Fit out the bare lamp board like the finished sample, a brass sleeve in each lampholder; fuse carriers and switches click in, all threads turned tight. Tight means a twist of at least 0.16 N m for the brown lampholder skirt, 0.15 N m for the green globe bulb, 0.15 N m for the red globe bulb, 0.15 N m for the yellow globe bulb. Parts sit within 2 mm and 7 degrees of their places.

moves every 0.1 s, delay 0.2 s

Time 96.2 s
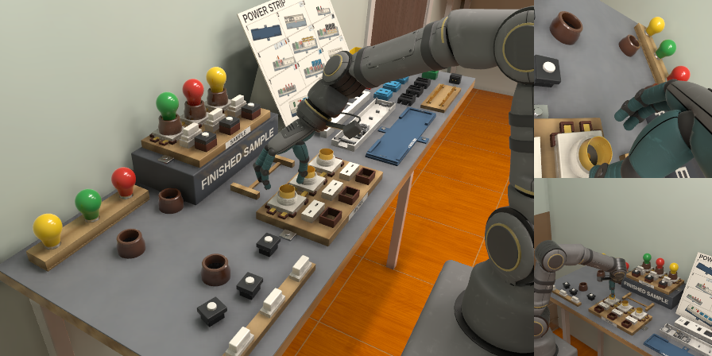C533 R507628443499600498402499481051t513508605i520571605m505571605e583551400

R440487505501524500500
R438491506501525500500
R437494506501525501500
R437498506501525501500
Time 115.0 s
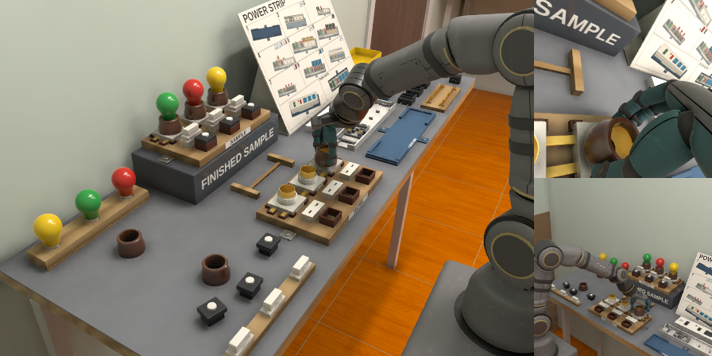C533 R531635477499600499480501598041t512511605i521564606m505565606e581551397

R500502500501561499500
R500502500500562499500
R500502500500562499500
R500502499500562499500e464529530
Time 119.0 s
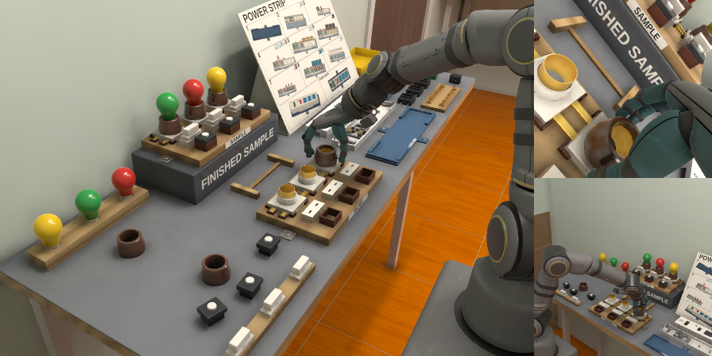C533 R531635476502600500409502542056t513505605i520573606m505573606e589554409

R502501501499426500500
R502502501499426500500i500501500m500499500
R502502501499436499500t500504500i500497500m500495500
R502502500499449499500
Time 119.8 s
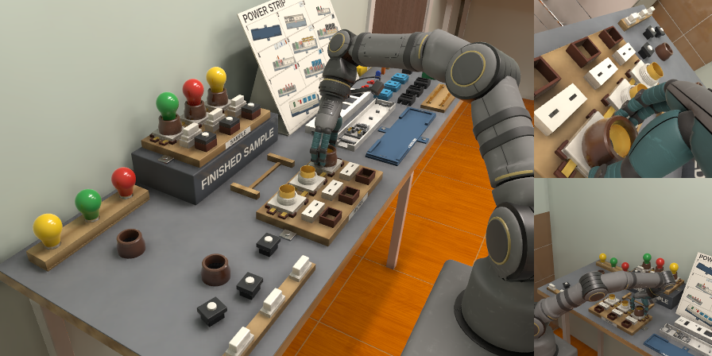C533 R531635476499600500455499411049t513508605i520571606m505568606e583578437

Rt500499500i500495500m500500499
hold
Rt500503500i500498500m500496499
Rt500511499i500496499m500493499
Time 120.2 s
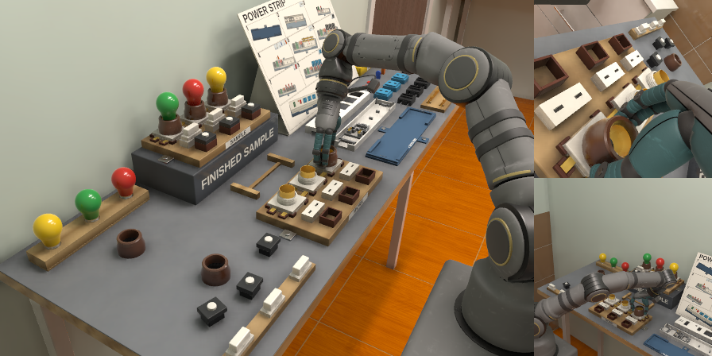C533 R531635476500600500461500408045t513509605i520566606m505567605e582579438

Rt501517498i499493499m500491498
Ri499492499m500491498
R500500500500505500500t501517497i499491498m500489497
R500500500500520500500
R501500500500537500500
R501501500500549500500i499491499
R501501500500555500500
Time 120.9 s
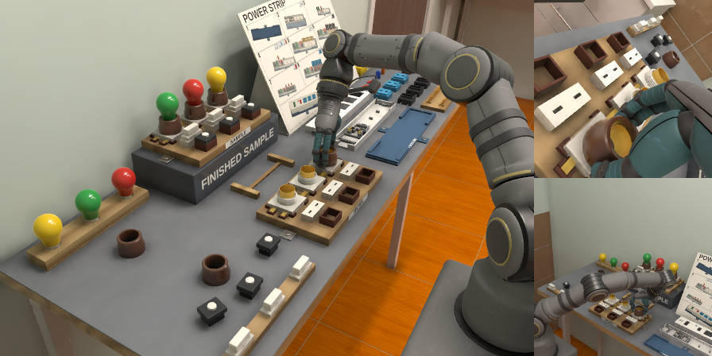C533 R531635476500600500456500410041t513512605i520565605m505565605e583578437

R501501500499557500500
R501501500499557500500
R500501500500557500500
R500501500500557500500
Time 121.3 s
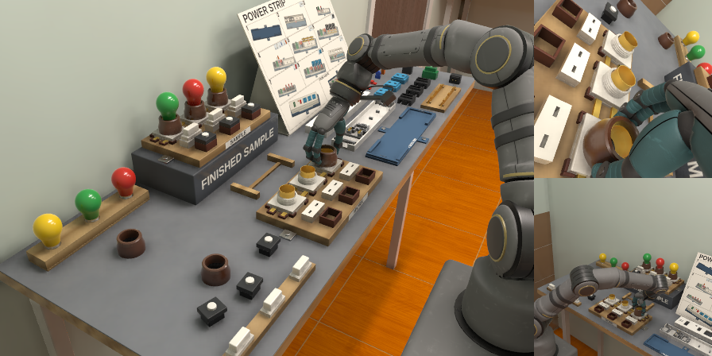C533 R531635476500600500420500440041t512512604i520565605m505565605e590567429

R501501501500557500500
R501501500500556500500
R501501500500554500500
R501501500500550500500
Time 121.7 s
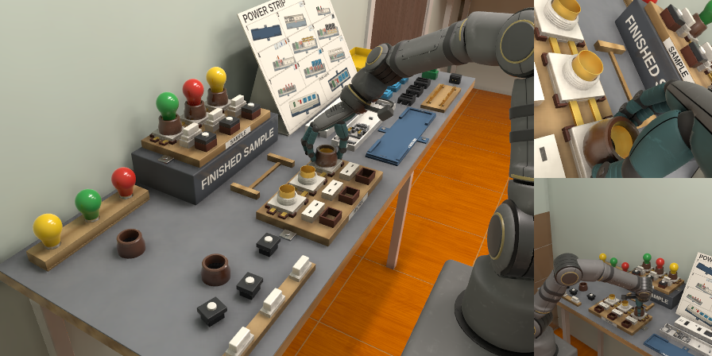C533 R530635476500600500400500506041t512511604i520565605m505565605e592557415

R501501500500545500500
R501501500500541500500
R501501500500538500500
R500501499500536500500
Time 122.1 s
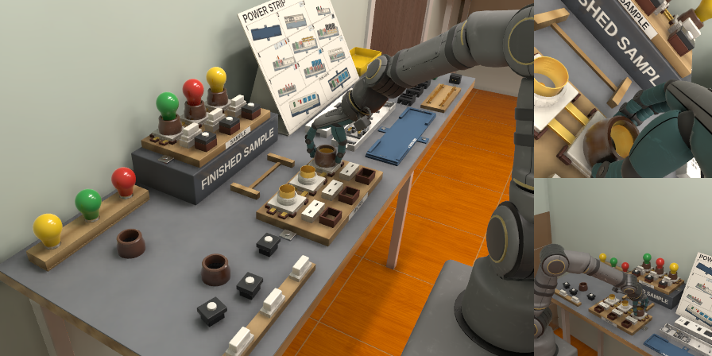C533 R531635477501600499419501559041t512512604i520565605m505565605e588552404

R500501499501536500500
R500501499501536500500
R500501500501537500500
R500501500501540500500t503517498
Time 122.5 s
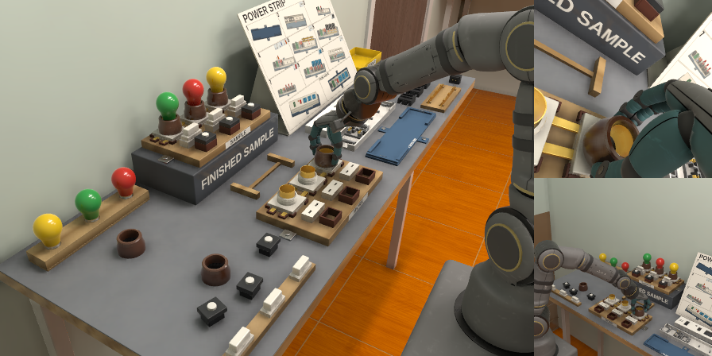C533 R531636477500600499449501586041t513512604i520565605m506565605e584551398

R500501500501545500500
R500501500501551500500
R500501501501554500500
R500501501501556499500
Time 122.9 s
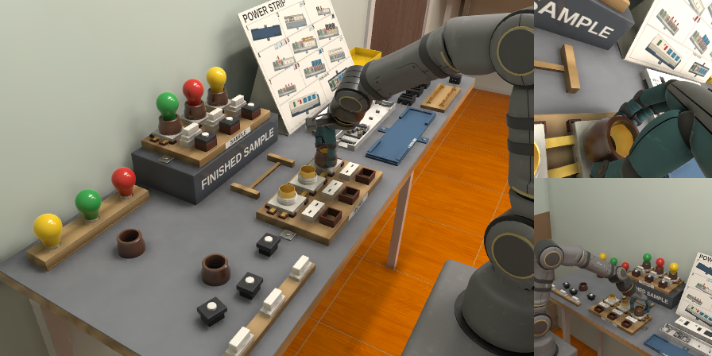C533 R531636476500600499483501599041t513512605i520565605m505565605e580551397

R500501501500557499500
R499501500500555499500e468520524
R499501500500548499500
R499501499500537499500
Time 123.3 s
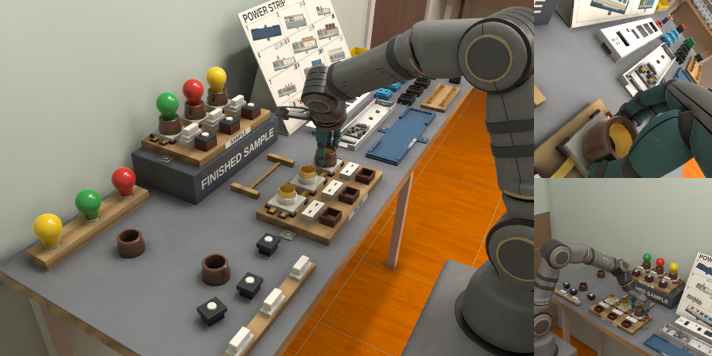C533 R531636477499600500547501588041t514511605i520565605m505564605e571555402

R499501499500523499500
R499501499500512500500
hold
hold
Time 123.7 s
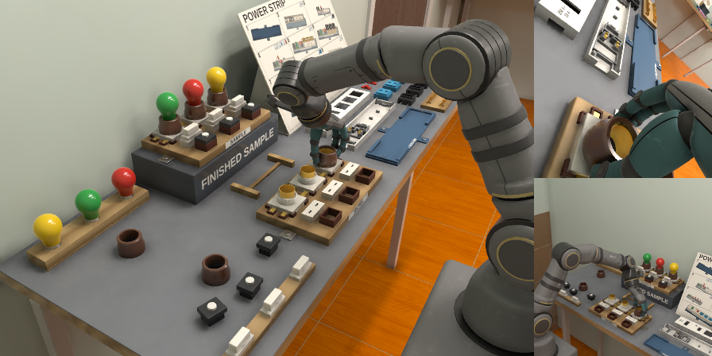C533 R531636477500600500581500559041t512511605i520564605m506564605e564560408

hold
R500501500500515500500
R499501500500529500500
R499501500500538499500
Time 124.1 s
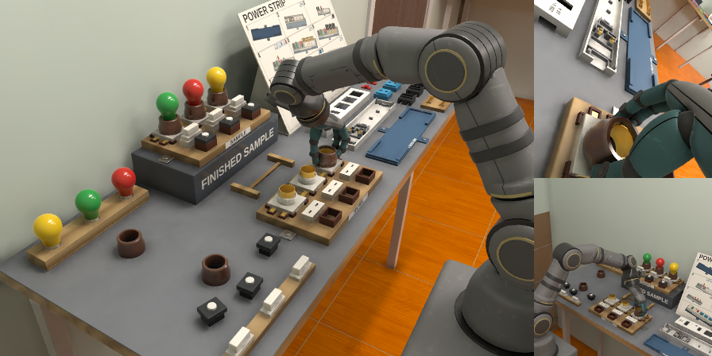C533 R531636477500600500583500556041t512511605i520564605m506565605e563560408

R499501499500538499500t505518497i499493499m499490498
R500501499500533500500
R500501499500527500500t509518497
R500501499500518500500
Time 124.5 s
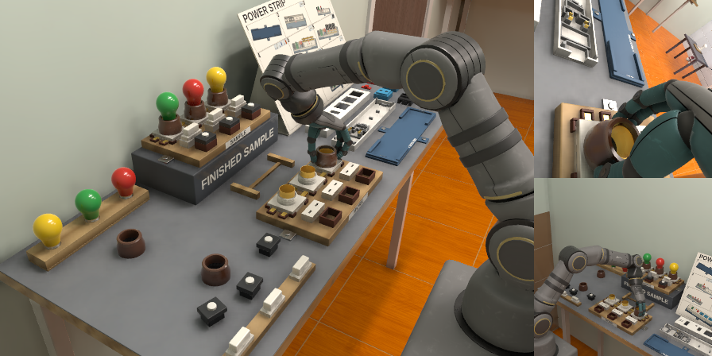C533 R531636477500600500597500526041t509511605i521564605m506565605e558566413

hold
R500500501500505500500t511517497i498492499
hold
Rt513517497
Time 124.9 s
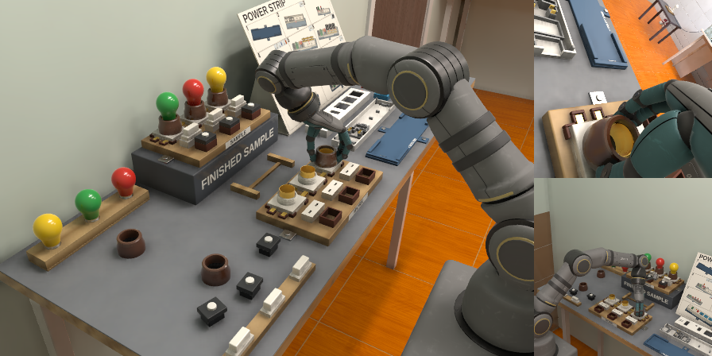C533 R531636476500600500600500503040t508513604i521565605m505565605e556570416

hold
Rt507508500i499496500m499495499
R500499501t499500500i500499500m500499500
Rt500499500i500501500m500501500
R500499501t500499500i500502500m500502500
Rt501498500i500502500m500502500
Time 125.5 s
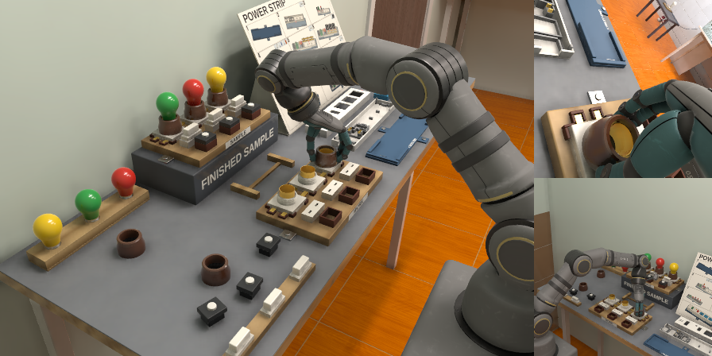C533 R531636476500600500600500502040t508512604i521565606m505565606e556570416

R500499501t501497500i500503500m500503500
R500496501t503494500i499506500m500506500
R500490500t503496500
R500482500t503497500
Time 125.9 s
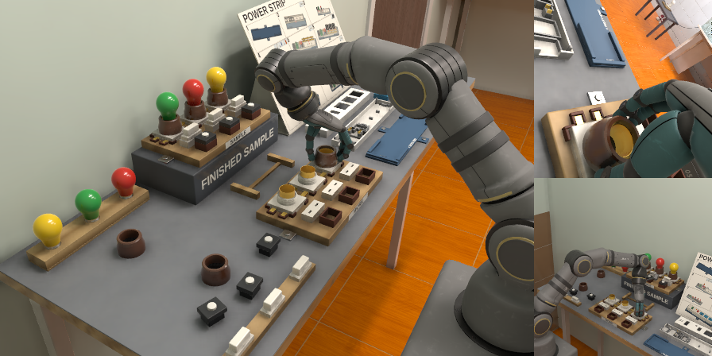C533 R531635476500600500600500501047t508509604i521569606m505568606e555570416

R500475500t503499500
R495473497500496500500t502498500i500502499m500503499
R487475491500490500500
R474481482500480500500i500502500m500502500
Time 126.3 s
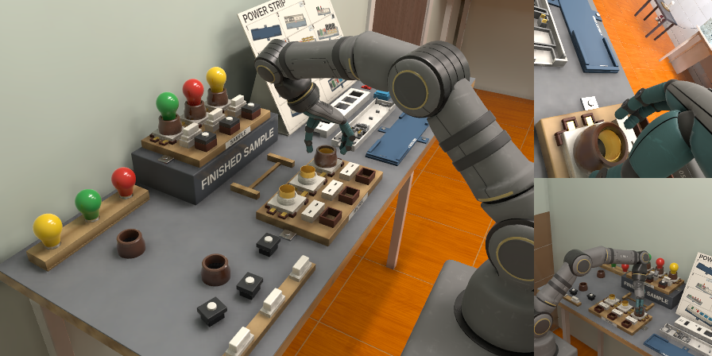C533 R531630476500600500600500501055t512505604i520573606m505573606e556570416

R460487473499470500500
R449492466500462500500
R442496461500458500500
R440499459500456500500
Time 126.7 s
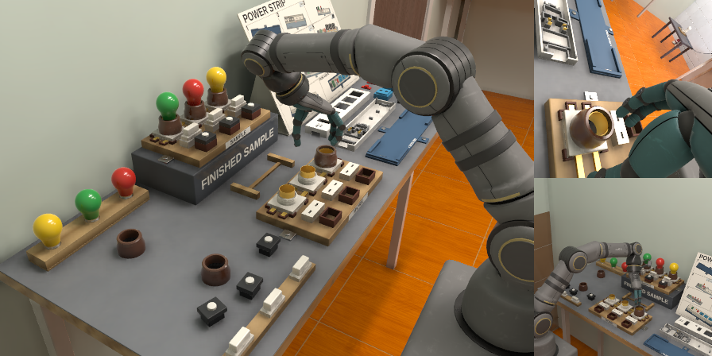C533 R522624471500600500597500524059t512504604i521575605m505575605e556567411

R439501459500455500500
R439503459500454500500e496497483
R439504459500454500500
R440504459500455500500
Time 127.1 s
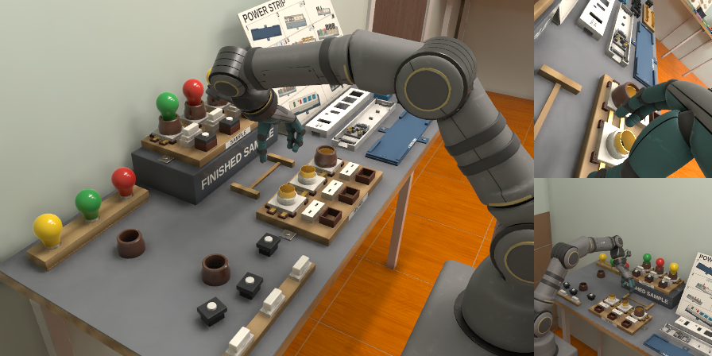C533 R503624458500600500575500566059t512504604i520575605m505575605e554564403

R440505459500455500500
R440507459500455501500
R439508459500455501500
R439508460500455501500
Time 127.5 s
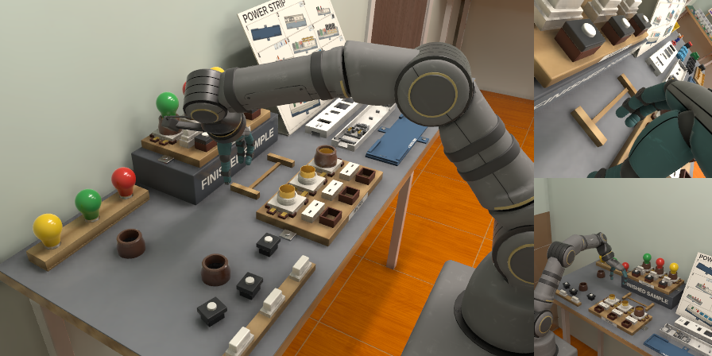C533 R486625446501600500539500592059t512504604i520575605m505575605e552564399

R439509460500455501500
R440510460499455501500
R441511461499455501500
R446512464499459501500
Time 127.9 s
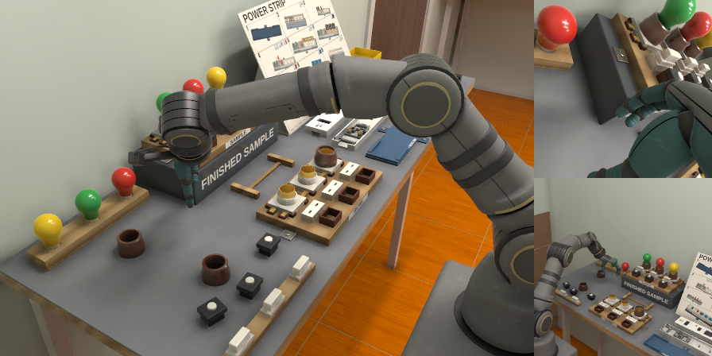C533 R467628433501600500490500600059t512504604i520575605m505575605e548567396

R452512469500464501500
R463511476500472501500
R474510484500480501500
R485508492500488501500
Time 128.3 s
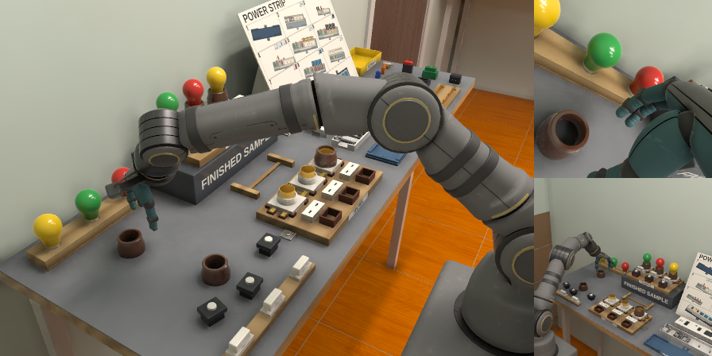C533 R447632420501600500443500582059t512504604i520575605m505575605e543572396

hold
hold
hold
hold
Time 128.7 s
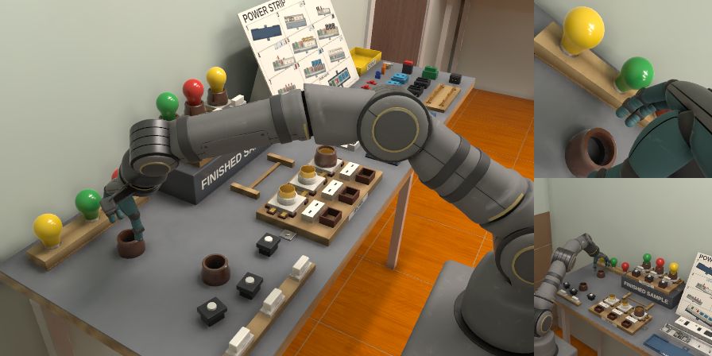C533 R442634416500600500432500573059t512504604i520575605m505575605e540576396

hold
hold
hold
R501499501
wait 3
R500504501
R500509501
R500514501
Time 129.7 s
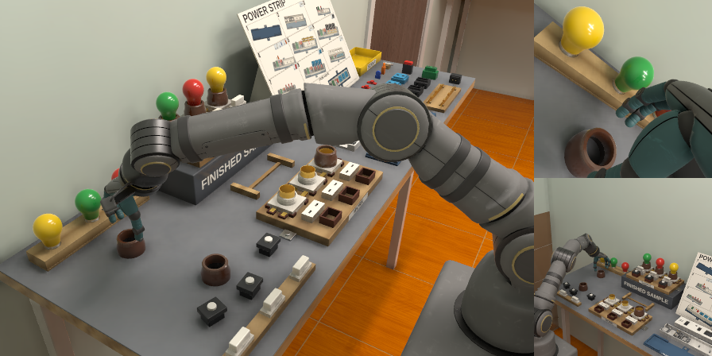C533 R442634417500600500432500573059t512504604i520575605m505575605e540576397

R500517500
R501517500
R501516500t500504500i500497500m500497500
R500512501t500506500i500495500m500495500
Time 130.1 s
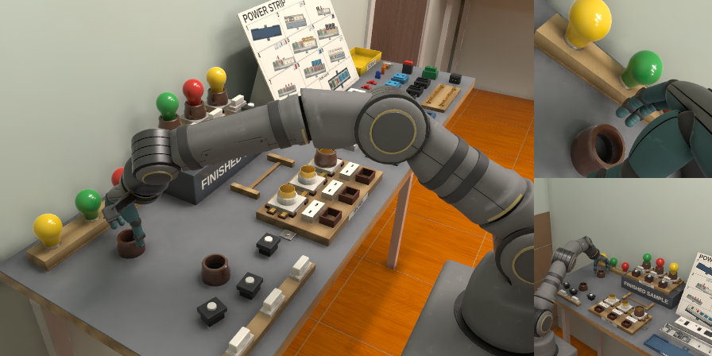C533 R442638417500600500432500573059t512504604i520575605m505575605e539577397

R500509501m500495500
Rt500505500i500495500m500495500
Rt500505500i500495500m500495500
Rt500499500i500495500m500495500
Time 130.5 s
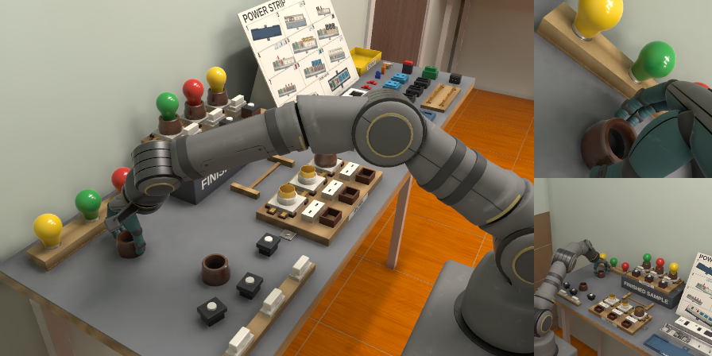C533 R442642417500600500432500573050t513508604i520571605m505571605e538578397

R501500501i500495500m500495500
Rt500504500i499499500m500499500
Rt501513499i499498500m500498499
Rt501519497i499495499m500495498
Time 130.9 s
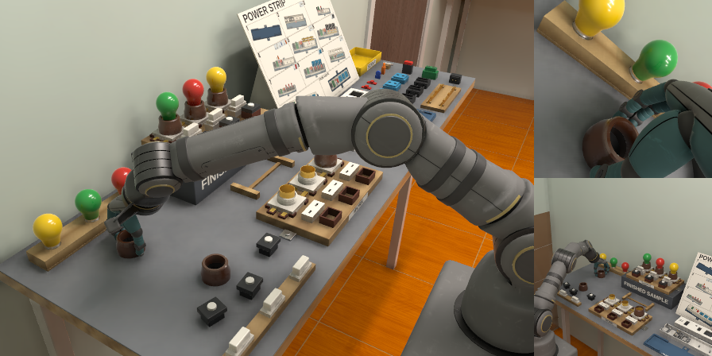C533 R442643417500600500432500573045t512508604i520565605m505566606e538578397

Ri499493499m500493498
Rt501517497i499490499m500491498
hold
R502497501
R505492501m500491498e505494505
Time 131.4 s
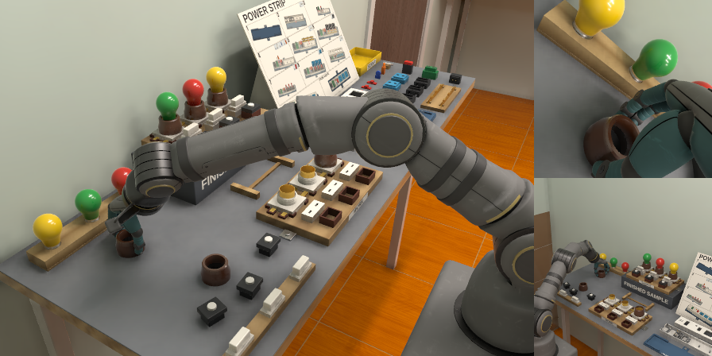C533 R442643417500600500432500573041t513513604i520567605m505567605e538578397

R515486502e514483505
R530480503
R546478506499499500500
R559477509499498499500
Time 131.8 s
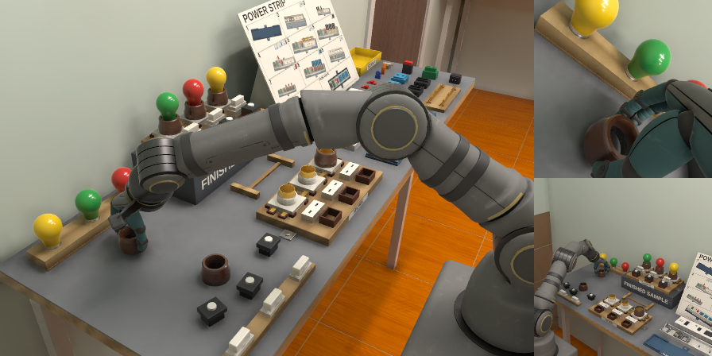C533 R444641417500600500432500573041t513513604i520566606m505566605e540576398

R566479514499496499500
R569481517500493499500
R570484521500487499500
R569485525500482499500
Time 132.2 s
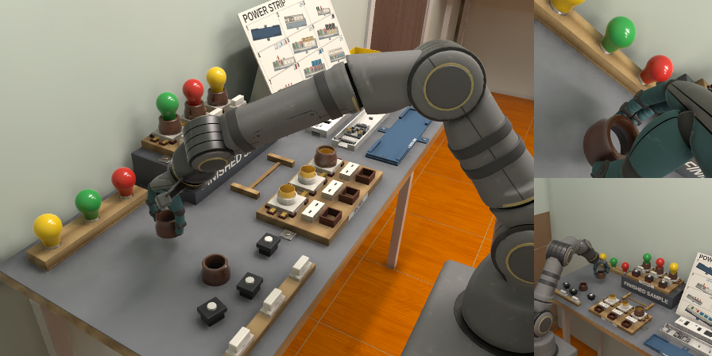C533 R462634420499600500430500571041t513513604i520566606m505566605e554562398

R564488527499477499500
R556490527500474499500
R548491527500472500500
R542492527500469500500
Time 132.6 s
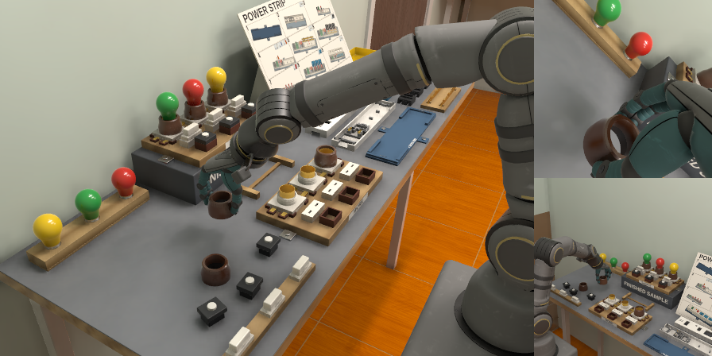C533 R483629427500600499417501556041t513513604i520566606m505566605e574552395

R537493528500466500500
R534493528500463501500
R531493528500459502500
R530494528500456502500e506506533
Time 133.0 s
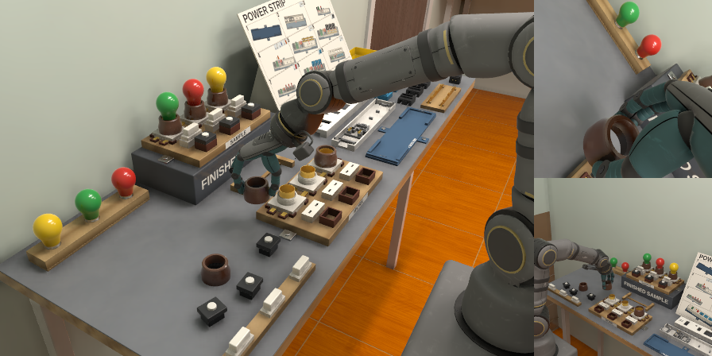C533 R497627435502600500403502525041t513513604i520566606m505566605e583550392

R528495527499455501500
R527496527499455501500
R525497526499454501500
R523498525500454500500
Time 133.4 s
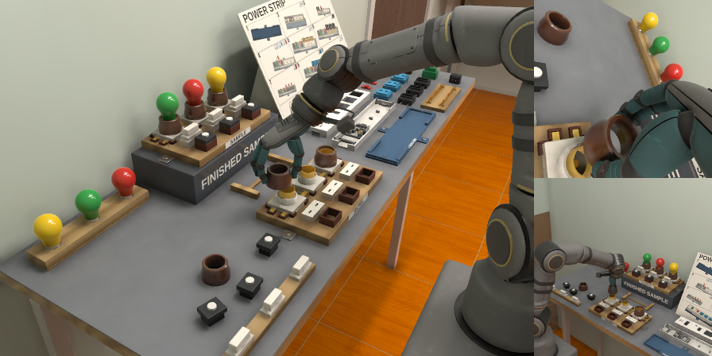C533 R507626444500600500402500478041t513513604i520566606m505566605e584551400

R521500524500454500500
R519501523500455500500
R518502522500456499500
R516502521500458499500
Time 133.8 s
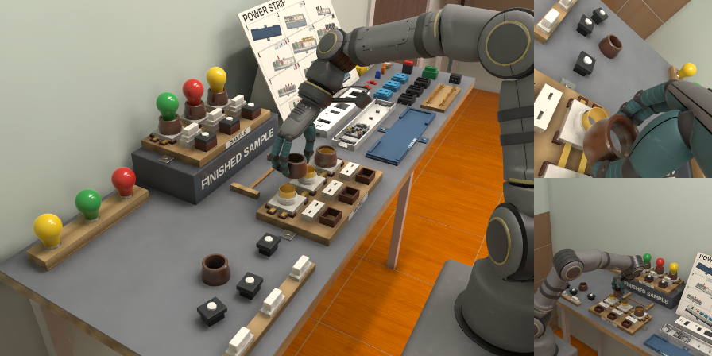C533 R513625451499600500421500438041t513513604i520566606m505566605e584557415

R513503518500462499500
R510504515500469499500
R507506510500478499500t500517497i500491498
R504506506500487500500
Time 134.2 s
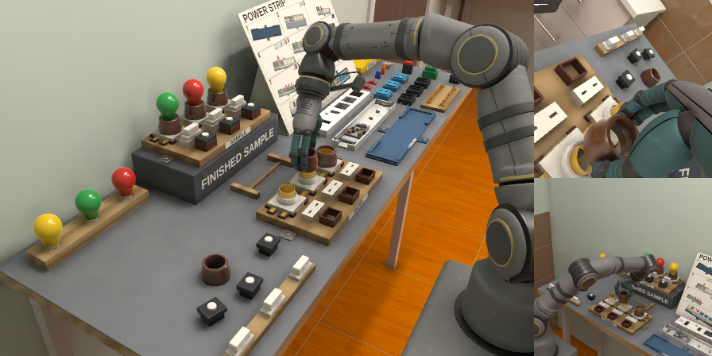C533 R519626458500600500463500407041t513513604i520566606m505566605e581567427

R502504503500493500500
hold
R500500500
hold
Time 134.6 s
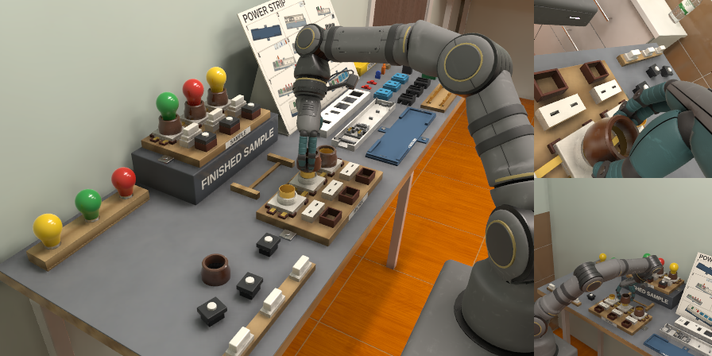C533 R520628460500600500478500403041t512513604i521566605m505566605e578571431

hold
R500500500
hold
hold
R500500499
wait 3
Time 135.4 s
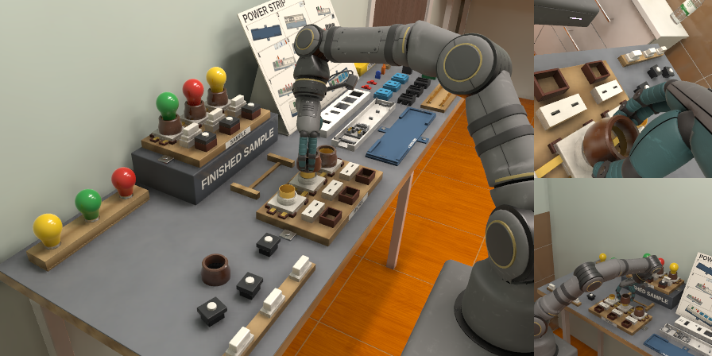C533 R520628460500600500478500402041t512513604i521566605m506566605e577571431

R499503500
R499506500500500501500
R499509500t502517497
R500510500
R500509500
